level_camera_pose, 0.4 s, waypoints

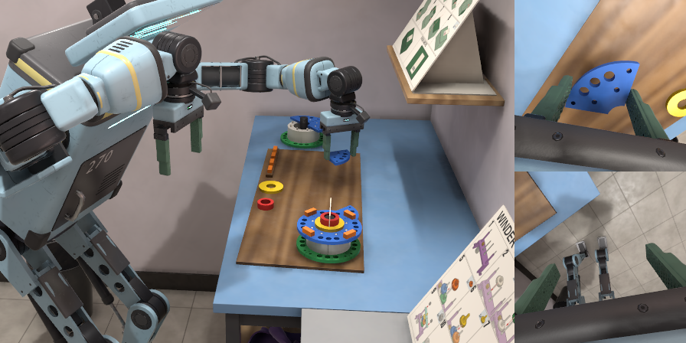R -146 528 1210, 0 100 0, -41 0 -91, 110. L 231 736 1717, 0 100 1, -94 0 -33, 69. Base. Camera 841, 0 42 91, 100 0 0
R463632552500600500459500409110 L558684679500600501406500467069 B500500500

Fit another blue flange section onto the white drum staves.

R463632553 L549677710500600500403500524064
